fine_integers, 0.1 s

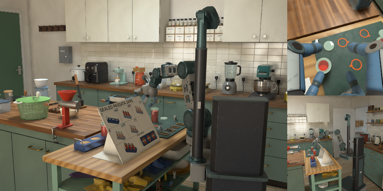R 491 517 201, 41 47 -78, 20 -88 -43, 83, tips 0 -51 157, 51 0 157, 0 51 157, -52 0 157. Base. Camera -1422 202 578, 97 16 -17, 16 -99 1
49101,51733,20137,-25831,-1289,-6322,8277,0,-5099,15693,5141,0,15700,0,5079,15710,-5159,0,15712,0,0,0

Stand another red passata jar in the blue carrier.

46678,53413,17396,-25944,-1788,-5751,8324,0,-5117,15695,5173,0,15704,0,5112,15714,-5192,0,15716,2,0,-1
